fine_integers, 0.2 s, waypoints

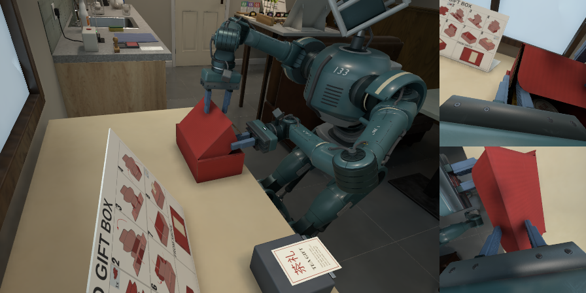R 501 -19 971, 9 1 -100, 100 -1 9, 50. L 485 99 913, 99 8 -9, 8 -99 6, 16. Base. Camera 787 700 1334, -33 -77 -54, -93 35 8
50146,-1881,97075,21924,21708,1101,5015,48547,9861,91274,-23104,-1633,-21084,1645,0,0,0

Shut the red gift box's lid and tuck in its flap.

50328,-1890,96766,21969,21702,1072,4876,45637,9624,91377,-23128,-1628,-21051,1629,0,0,0
